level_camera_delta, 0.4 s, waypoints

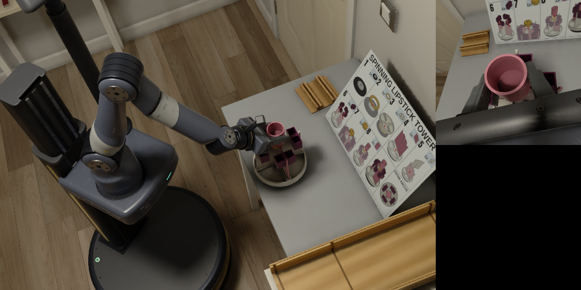R -50 1429 944, 65 61 45, 57 1 -82, 51. Base. Camera 1636, -13 83 53, 99 15 0

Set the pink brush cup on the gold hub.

R500501500499500500527 B500499500
